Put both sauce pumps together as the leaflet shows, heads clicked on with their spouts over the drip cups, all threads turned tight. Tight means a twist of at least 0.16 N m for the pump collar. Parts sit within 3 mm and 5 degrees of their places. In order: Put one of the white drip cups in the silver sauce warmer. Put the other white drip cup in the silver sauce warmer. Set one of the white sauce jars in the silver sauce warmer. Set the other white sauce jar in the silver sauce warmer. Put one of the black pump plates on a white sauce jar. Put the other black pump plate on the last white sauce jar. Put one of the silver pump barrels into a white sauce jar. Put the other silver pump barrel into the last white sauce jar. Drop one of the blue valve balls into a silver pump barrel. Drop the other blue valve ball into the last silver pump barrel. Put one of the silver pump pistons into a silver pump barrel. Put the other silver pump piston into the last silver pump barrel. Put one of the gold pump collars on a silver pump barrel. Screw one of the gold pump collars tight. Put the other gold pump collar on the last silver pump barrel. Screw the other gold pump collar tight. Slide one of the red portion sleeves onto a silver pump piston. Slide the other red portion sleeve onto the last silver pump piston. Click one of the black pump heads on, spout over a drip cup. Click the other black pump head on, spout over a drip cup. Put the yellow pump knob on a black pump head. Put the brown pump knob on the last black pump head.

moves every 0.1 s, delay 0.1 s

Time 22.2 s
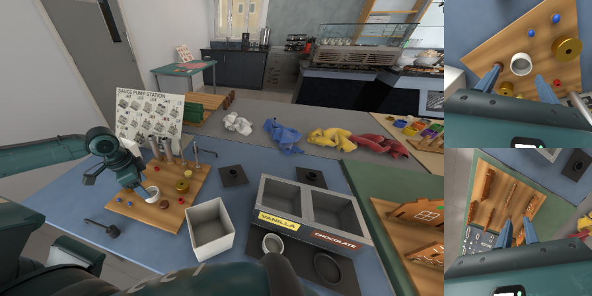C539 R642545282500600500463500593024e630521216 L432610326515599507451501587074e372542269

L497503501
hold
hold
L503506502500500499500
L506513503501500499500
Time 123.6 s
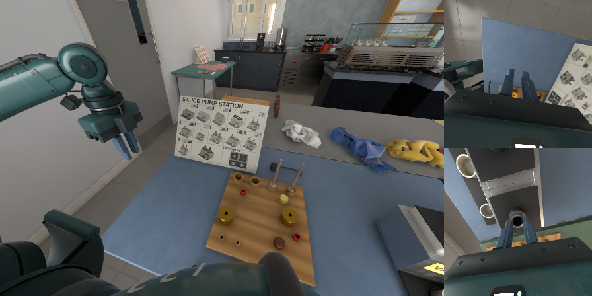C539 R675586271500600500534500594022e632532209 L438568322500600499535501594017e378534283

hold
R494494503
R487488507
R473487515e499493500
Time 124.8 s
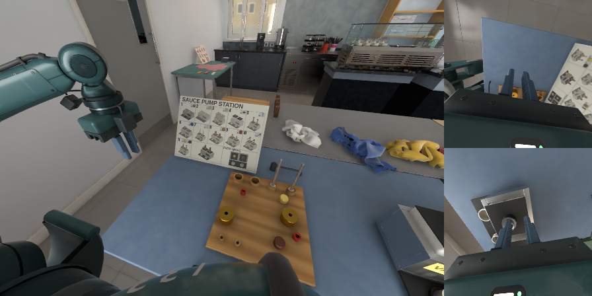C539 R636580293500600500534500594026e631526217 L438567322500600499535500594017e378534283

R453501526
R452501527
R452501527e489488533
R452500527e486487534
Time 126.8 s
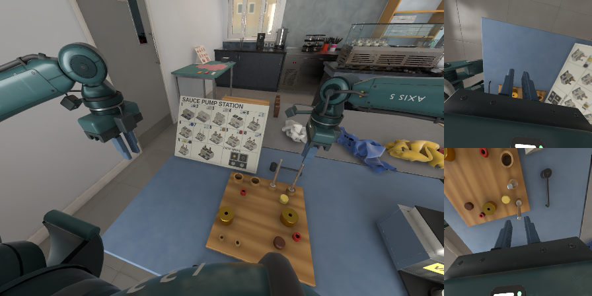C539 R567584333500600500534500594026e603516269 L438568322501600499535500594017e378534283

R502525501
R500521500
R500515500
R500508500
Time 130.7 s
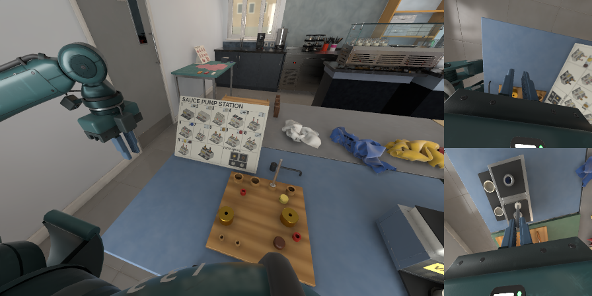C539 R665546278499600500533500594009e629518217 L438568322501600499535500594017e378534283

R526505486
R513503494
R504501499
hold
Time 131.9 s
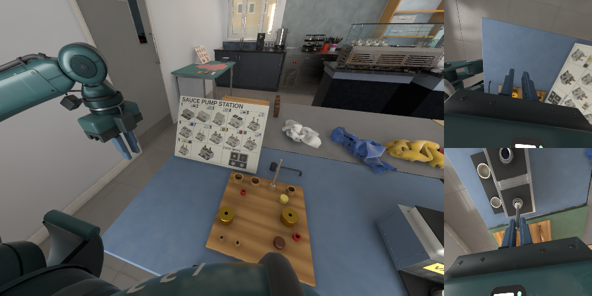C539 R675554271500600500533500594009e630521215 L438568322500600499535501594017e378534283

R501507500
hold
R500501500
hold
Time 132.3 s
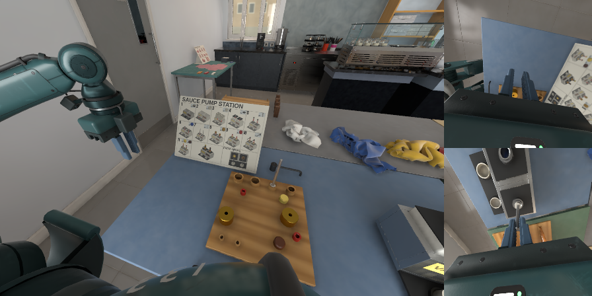C539 R675556270500600500533500594009e631522215 L438568322500600499535501594017e378534283

hold
R500509500
R500520500e502504495
R500529500
R500532500
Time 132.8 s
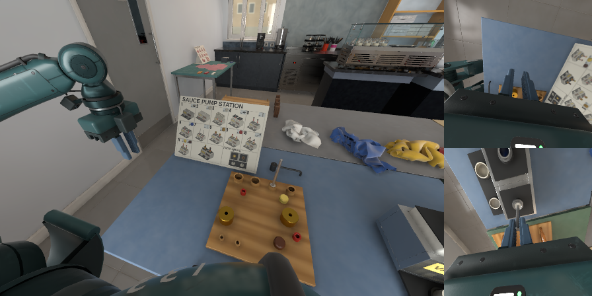C539 R675560270500600500533500594009e631524213 L438568322500600499535500594017e378534283

R500535500
R500535500
R500532500
R500527500
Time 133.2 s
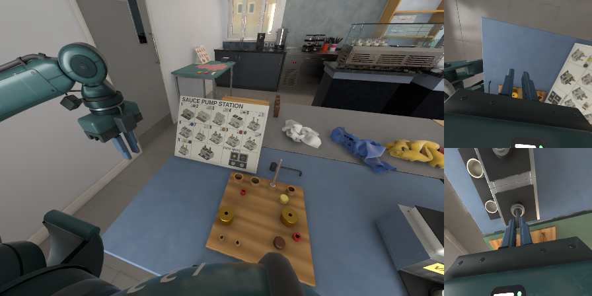C539 R675575271500600500533500594009e632529210 L438568322500600499535501594017e378534283

R500519500
R500511501
R500504500
R500501500
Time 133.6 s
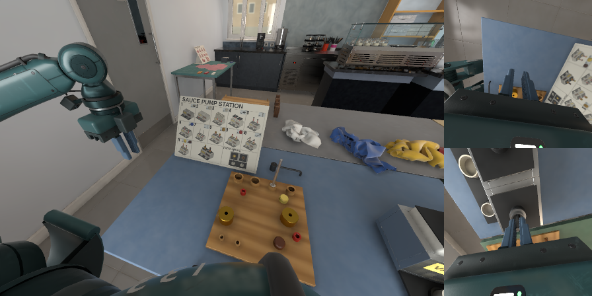C539 R675584271500600500533500594009e632531209 L438568322500600499535500594017e378534283

hold
hold
R500500500500500500511
hold
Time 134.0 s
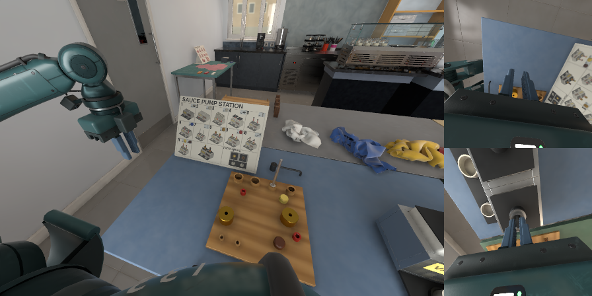C539 R675584270500600500533500594009e632531209 L438568322500600499535501594017e378534283

hold
hold
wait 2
R500489500
R498477501
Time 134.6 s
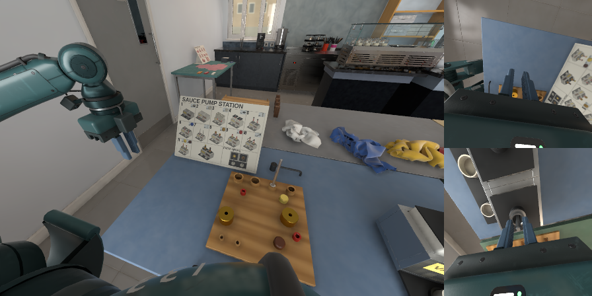C539 R675583270500600500533500594020e632531209 L438568322500600499535501594017e378534283

R486472508
R472473515
R461478521e499490504
R455484524e498488505
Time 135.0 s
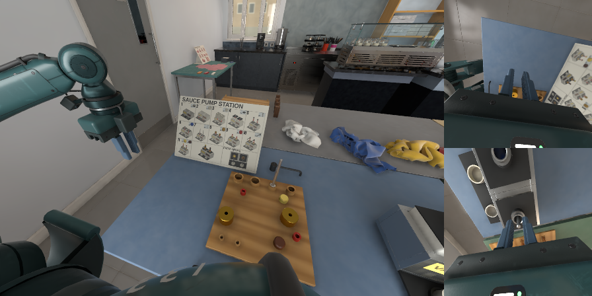C539 R669573274500600500533500594020e632529210 L438568322500600499535501594017e378534283

R453490524e499491509
R452493525499500501506e498492512
R452498526e498492516
R452501527e497491517
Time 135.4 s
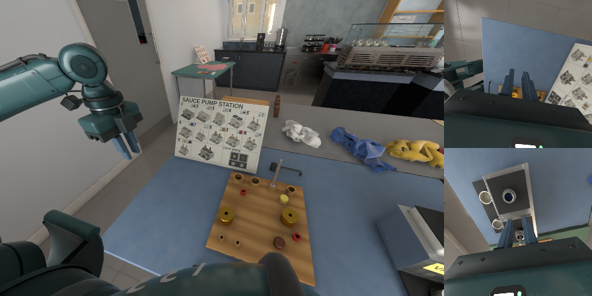C539 R649568284500600499533500594024e631525213 L438568322500600499535501594017e378534283

R451505526e497492519
R452507525e496492521
R452508526e494490524
R451508526e492489527
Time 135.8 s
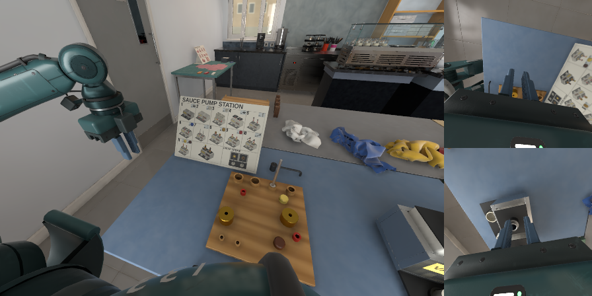C539 R629570296500600499533501594026e630521222 L438568322500600499535500594017e378534283

R452507526e490490529
R451507526e488491532
R452507526e486492533
R451507526e483491535
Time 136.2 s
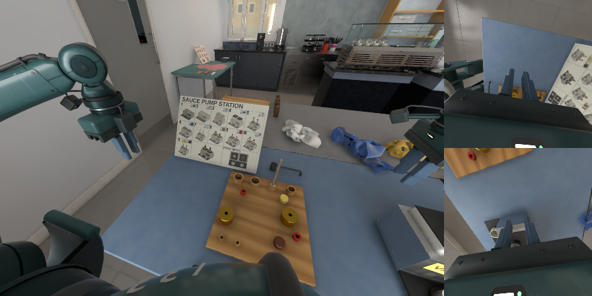C539 R605573308500600499533501594026e624515239 L438568322500600499535501594017e378534283

R452507526
R451507526
R452507526
R452507525
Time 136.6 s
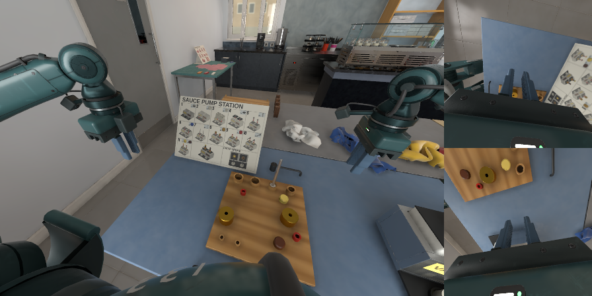C539 R585576320500600499533501594026e614514255 L438568322500600499535500594017e378534283

R451507525
R451507525e467499533
R452507525e464500532
R455506524
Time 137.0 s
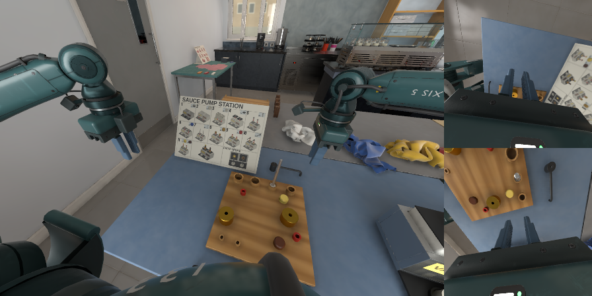C539 R564579331500600499533501594026e600514270 L438568322500600499535501594017e378534283

R464505519
R476504513
R488502507
hold
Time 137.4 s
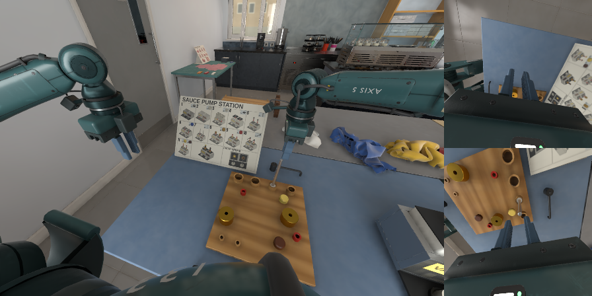C539 R551581338500600499533501594026e591515276 L438568322500600499535500594017e378534283

hold
hold
R503509501
R504518503
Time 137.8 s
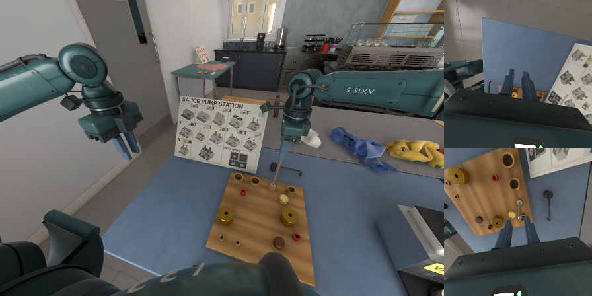C539 R550581338500600499533500594026e590516277 L438568322500600499535500594017e378534283

R504525502
R502525501501500500500
R501521500
R500514500
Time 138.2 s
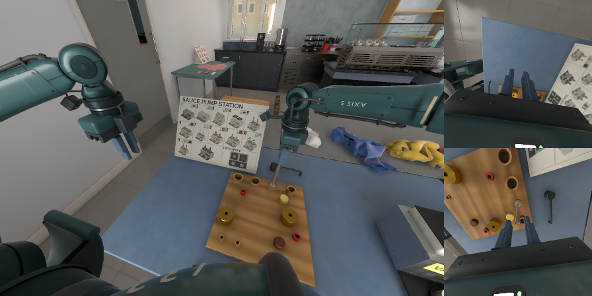C539 R551590339500600500533500594026e591520278 L438568322500600499535501594017e378534283

R500507500
hold
R500500500
R500500500500500500474
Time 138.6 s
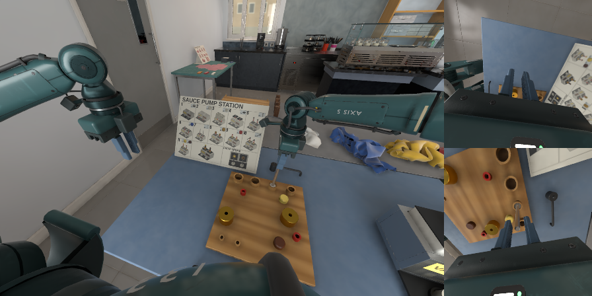C539 R551594339500600500533500594026e591522278 L438568322500600499535500594017e378534283

hold
hold
hold
hold
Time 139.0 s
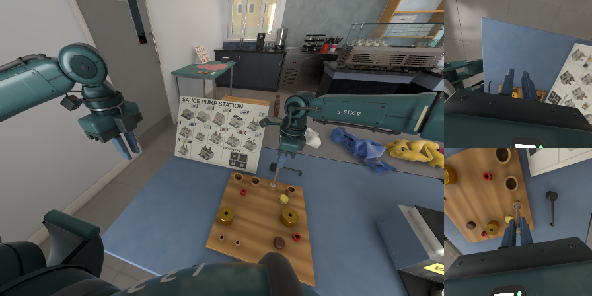C539 R551594339500600500533500594009e591522278 L438568322500600499535500594017e378534283

hold
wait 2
R500490500
R502479499
R513472492
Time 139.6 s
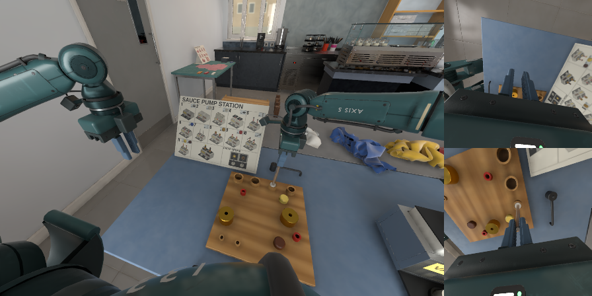C539 R552590339500600500533500594009e592520278 L438568322500600499535501594017e378534283

R526473485e521481480
R536475479
R541478475
R543479474
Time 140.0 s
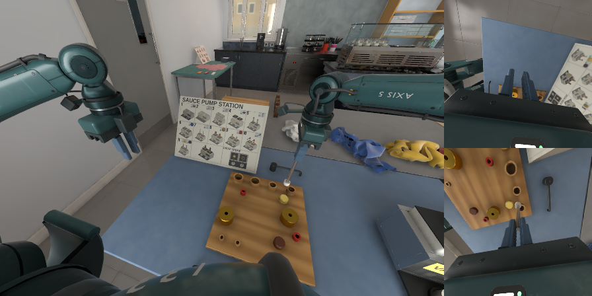C539 R563580332500600501533499594009e600515270 L438568322501600499535500594017e378534283

R542478475
R541476476
R540475476
R541475476e519494466
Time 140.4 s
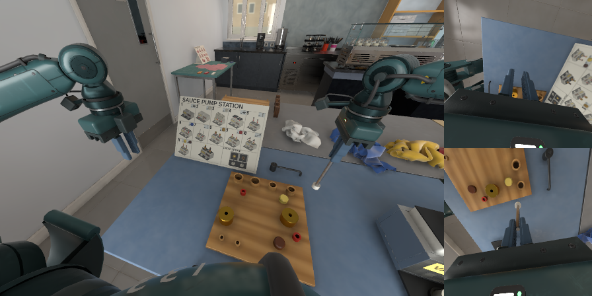C539 R583569320500600501533499594009e615511252 L438568322501600499535501594017e378534283

R540475476
R540475476
R540475476
R540475475
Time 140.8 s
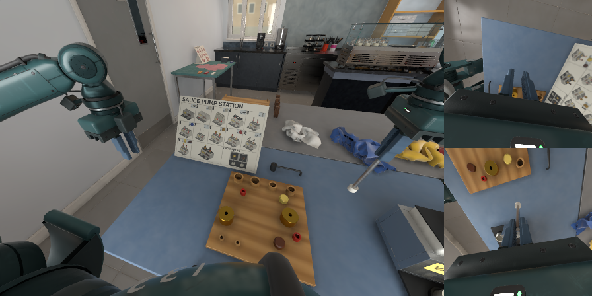C539 R600558309499600500533500594009e622511238 L438568322501600499535501594017e378534283

R541475475
R541477476500501499500e508501473
R542480475e507502475
R543486474e507506476
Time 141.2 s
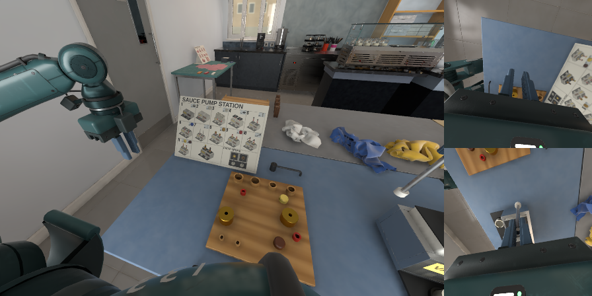C539 R615550300500600501534499594009e625512229 L438568322501600499535500594017e378534283

R545491473e507509477
R545497473e506510477
R542502475e506513480
R532505481e504510486
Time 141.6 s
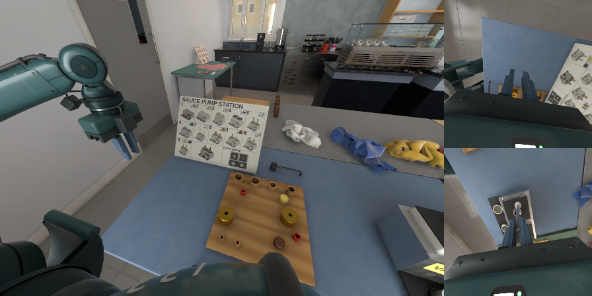C539 R636547287500600501534499594009e629517217 L438568322501600499535501594017e378534283

R522504487e503508492
R512502493e501504495
hold
hold
